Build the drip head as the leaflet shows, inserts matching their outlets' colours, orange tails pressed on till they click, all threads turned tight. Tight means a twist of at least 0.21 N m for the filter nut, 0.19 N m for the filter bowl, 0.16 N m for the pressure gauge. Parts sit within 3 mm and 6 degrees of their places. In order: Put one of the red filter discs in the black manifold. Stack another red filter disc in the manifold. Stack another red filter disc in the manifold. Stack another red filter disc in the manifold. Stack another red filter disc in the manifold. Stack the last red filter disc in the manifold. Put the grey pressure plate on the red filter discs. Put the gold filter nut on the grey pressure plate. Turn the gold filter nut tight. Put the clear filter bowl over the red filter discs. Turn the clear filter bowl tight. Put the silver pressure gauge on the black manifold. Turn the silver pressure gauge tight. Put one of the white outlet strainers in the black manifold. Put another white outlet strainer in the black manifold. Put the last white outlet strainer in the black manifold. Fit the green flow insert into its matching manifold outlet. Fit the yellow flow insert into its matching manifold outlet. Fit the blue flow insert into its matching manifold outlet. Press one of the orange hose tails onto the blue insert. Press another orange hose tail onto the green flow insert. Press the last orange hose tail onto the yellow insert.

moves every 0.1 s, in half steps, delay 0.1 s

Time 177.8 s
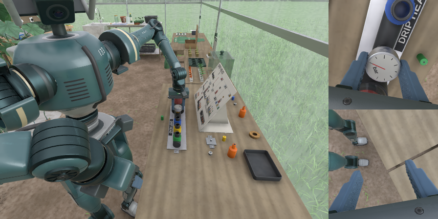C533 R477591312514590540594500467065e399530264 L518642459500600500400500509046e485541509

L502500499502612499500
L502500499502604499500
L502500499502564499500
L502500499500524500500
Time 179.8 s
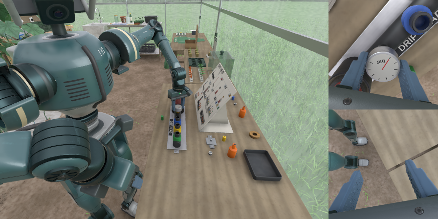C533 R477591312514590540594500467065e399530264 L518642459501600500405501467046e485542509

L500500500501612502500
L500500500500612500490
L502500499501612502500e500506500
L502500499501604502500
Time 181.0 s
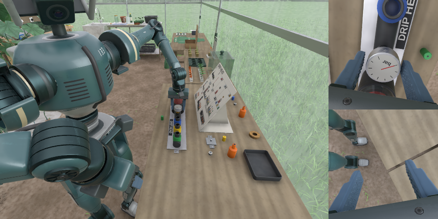C533 R477591312514590540594500467065e399530264 L518642459500600500400500494055e485542509

L500500500500390500500
L500500500499396498500
L500500500499434498500
L500500500500482500485
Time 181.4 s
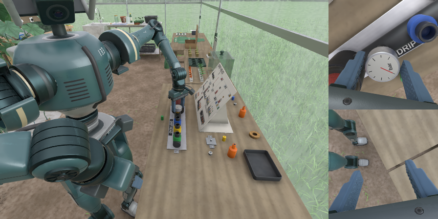C533 R477591312514590540594500467065e399530264 L518642459500600500427500432055e485542509

L500500500500542500500e497504503
L500502500500590500500
L500502500500608500500
L500502500500612500500
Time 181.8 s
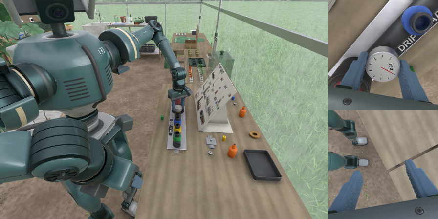C533 R477591312514590540594500467065e399530264 L518642459500600500403500478046e485542509

L500502500500612500500
L500502500500612500490
L502502499502612499500
L502502499502604499500
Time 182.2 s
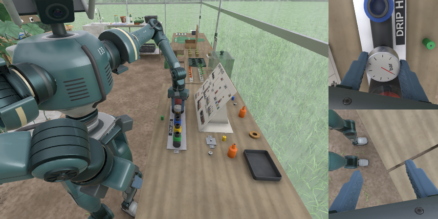C533 R477591312514590540594500467065e399530264 L518642459500600500418500557046e485541509

L502502499502568499500
L502500499500518500510
L502500499500458500509e497506503
L502500499500412500500
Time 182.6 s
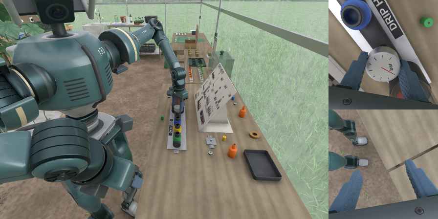C533 R477591312514590540594500467065e399530264 L518642459500600499434501575051e485540509

L500500500500392500500
L498502501500388500500
L500500500500390500500
L500500500500388500500
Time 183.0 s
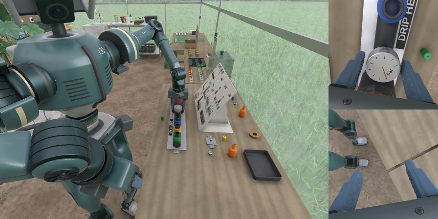C533 R477591312514590540594500467065e399530264 L518643459500600500400500494055e485542509

L500500500500388500500
L500500500500396500500
L500500500500434500500
L500500500500484500485e495502504
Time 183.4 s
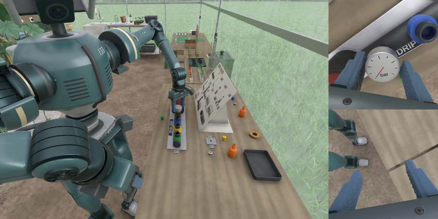C533 R477591312514590540594500467065e399530264 L518643459500600501427500432055e485542509

L500500500500544500500
L500500500500588500500
L500500500500608500500
L500500500500612500500
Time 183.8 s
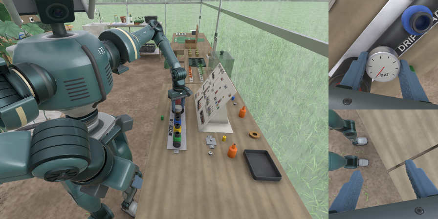C533 R477591312514590540594500467065e399530264 L518642459500600500403500478046e485542509

L500500500500612500500
L500500500500612500490
L502500499500612500500e498502501
L502500499500606500500
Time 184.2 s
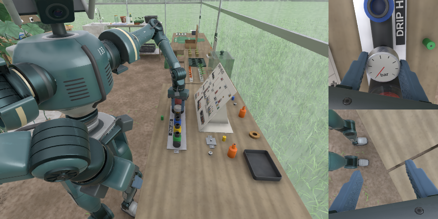C533 R477591312514590540594500467065e399530264 L518643459500600500418500557046e485541509

L502500499502566499500
L502500499502524499500
hold
hold
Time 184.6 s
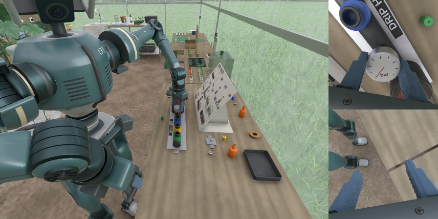C533 R477591312514590540594500467065e399530264 L518643459501600500439500579046e485541509

L502500499500452500510
L502500499500406500509
L500500500498388501500
L498500501498390501500
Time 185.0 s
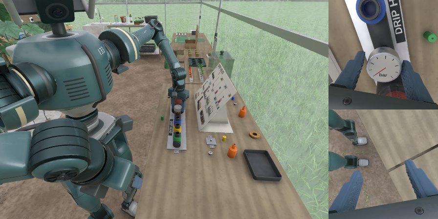C533 R477591312514590540594500467065e399530264 L518643459500600500406500535055e485541509

L500500500500390500500
L500500500500388500500
L500500500500388500500e495504504
L500500500499396498500
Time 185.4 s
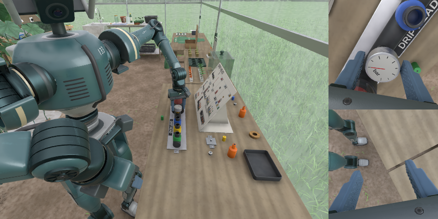C533 R477591312514590540594500467065e399530264 L518643459500600500411500455055e485542509

L500500500499434498500
L498500501500484500485
L500500500501542502500
L500500500501588502500
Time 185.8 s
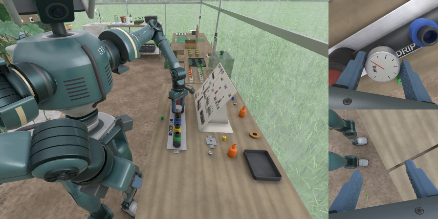C533 R477591312514590540594500467065e399530264 L518642459500600500419500441047e485542509

L499500498500610500500
L499500498500612500500
L502500499500612500500
L502500499500610500490e498502501
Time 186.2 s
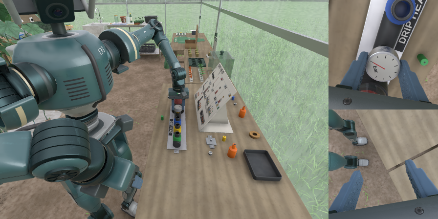C533 R477591312514590540594500467065e399530264 L518643459500600500402500520046e485541509

L502500499502610499500
L502500499502604499500
L502500499502564499500
L502500499500516500510
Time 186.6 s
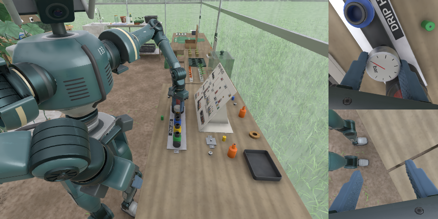C533 R477591312514590540594500467065e399530264 L518643459500600500437500577046e485541509

L502500499500458500509
L502500499500412500500
L500502500500392500500
L498500501500388500500
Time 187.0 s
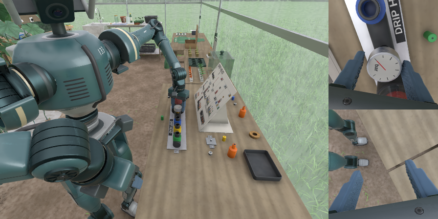C533 R477591312514590540594500467065e399530264 L519643459500600500407500536056e485541509

L498500501500388500500
L500500500500388500500e495504504
L500500500499390498500
L500500500499396498500
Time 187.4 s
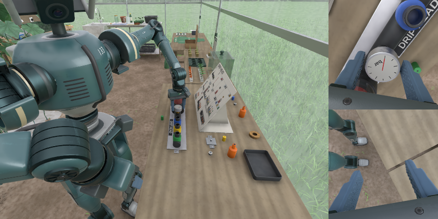C533 R477591312514590540594500467065e399530264 L518643459500600500411500454055e485542509

L500500500498436501500
L500500500500484500485
L500500500500542500500
L500500500500588500500
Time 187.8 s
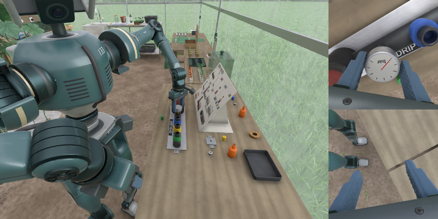C533 R477591312514590540594500467065e399530264 L518643459500600500419500441047e485542509

L500500497500608500500
L500500497500612500500e498502501
L502500499500612500500
L502500499502612499490
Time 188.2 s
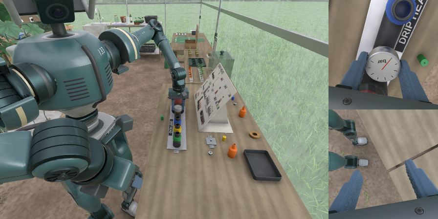C533 R477591312514590540594500467065e399530264 L518643459500600499402500519046e485542509

L502500499502612499500
L502500499502604499500
L502500499502566499500
L502500499500518500510
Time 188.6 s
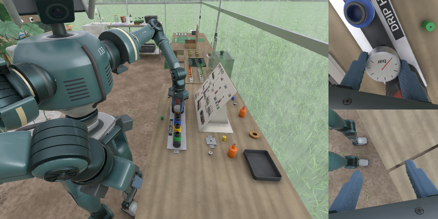C533 R477591312514590540594500467065e399530264 L518643459500600500435500576046e485541509

L502500499500458500509
L500500500500412500500
L500500500500392500500
L500500500500388500500
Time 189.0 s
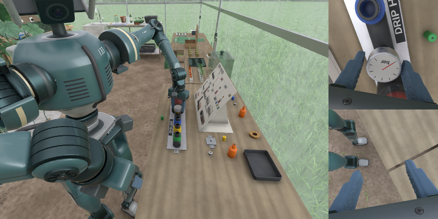C533 R477591312514590540594500467065e399530264 L518643459500600500411500545055e485541509

L500500500500388500500e495506504
L500500500500388500500
L500500500497388500500
L498500501497396500500
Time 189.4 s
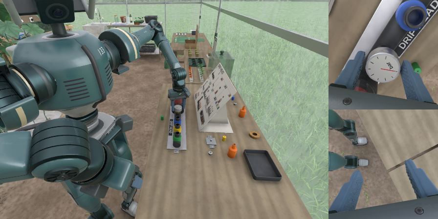C533 R477591312514590540594500467065e399530264 L518643459500600500411500454055e485542509

L498500501500436500500
L500500500500484500485
L502500499500542500500
L500500500502588499500
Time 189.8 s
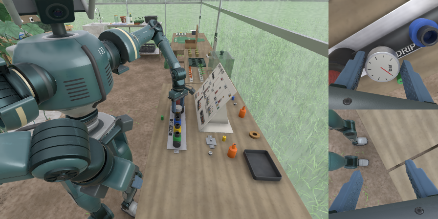C533 R477591312514590540594500467065e399530264 L519643459500600499419500441047e485542509

L499500498502610499500
L500500500503610500500
L500500500502612499500e498502501
L500500500502612499490
